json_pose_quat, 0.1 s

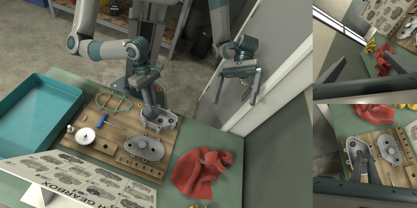R 579 14 109, 34 34 -88, 71 -71 0, 16. L 643 289 268, 88 -32 -36, -48 -55 -68, 128. Base. Camera 1041 -102 757, -58 17 -79, 4 98 18
{"right": {"position": [0.579, 0.014, 0.109], "rotation": [0.093, -0.895, -0.372, -0.230], "gripper": 0.016}, "left": {"position": [0.643, 0.289, 0.268], "rotation": [0.133, -0.688, 0.454, -0.550], "gripper": 0.128}, "base": [0.000, 0.000, 0.000]}

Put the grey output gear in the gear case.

{"right": {"position": [0.574, 0.019, 0.089], "rotation": [0.095, -0.892, -0.379, -0.228], "gripper": 0.000}, "left": {"rotation": [0.133, -0.689, 0.455, -0.549]}}
